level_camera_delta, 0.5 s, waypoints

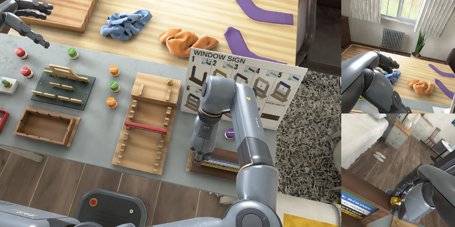R 106 776 183, 1 100 -1, -31 0 -95, 14, tips 14 32 123, 25 63 124, 6 63 124, -14 43 56. L -332 541 461, 74 67 8, 14 -3 -99, 96, tips 17 13 122, 29 -106 123, 6 -107 125, -18 -107 121. Base. Camera 1858, 0 93 36, 100 0 0

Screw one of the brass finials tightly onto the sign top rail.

R500502500501530500486t509530487i499486495m500486494r500500500 L500500500 B500500500
